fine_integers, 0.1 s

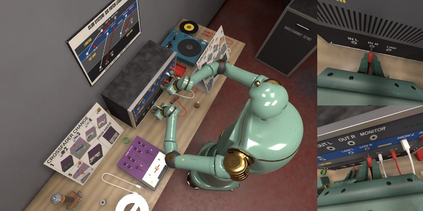R 604 -38 214, 68 0 -73, -1 -100 -1, 13. L 615 84 63, 69 -1 -72, -2 -100 0, 13. Base. Camera 264 568 1298, 25 -39 -89, -84 -54 0
60406,-3760,21412,-29208,171,-11441,1277,61547,8414,6347,29112,-301,11698,1281,0,0,0

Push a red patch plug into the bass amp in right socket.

61559,-3644,21362,-29192,167,-11447,2,62832,8497,6197,29124,-277,11725,0,4,3,0
